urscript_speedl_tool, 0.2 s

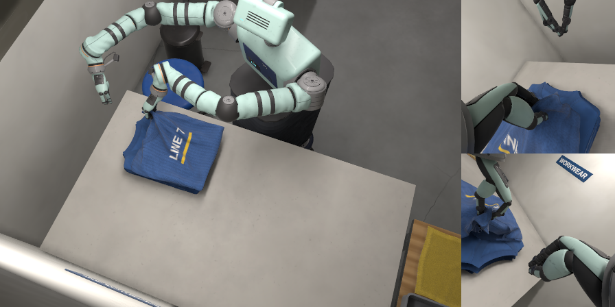R -498 1354 799, 4 97 -25, 16 -26 -95, 0, tips 12 35 104, 18 42 105, 3 41 105. L -331 1398 766, 1 100 0, 62 -1 78, 1, tips 14 -34 103, 18 -48 106, 4 -47 104. Base. Camera 1546, -1 92 39, 100 2 0

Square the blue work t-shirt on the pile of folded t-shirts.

speedl(in_tool([0.000, 0.000, 0.000, 0.00, 0.00, 0.00]), a=5) # right
rq_move(255) # right
set_thumb([0.000, 0.000, 0.000]) # right
set_index([0.000, 0.000, 0.000]) # right
set_middle([0.000, 0.000, 0.000]) # right
speedl(in_tool([0.006, -0.022, 0.045, 0.00, 0.00, 0.00]), a=5) # left
rq_move(255) # left
set_thumb([0.000, 0.000, 0.000]) # left
set_index([0.000, 0.000, 0.000]) # left
set_middle([0.000, 0.000, 0.000]) # left
set_base([0.000, 0.000, 0.00])
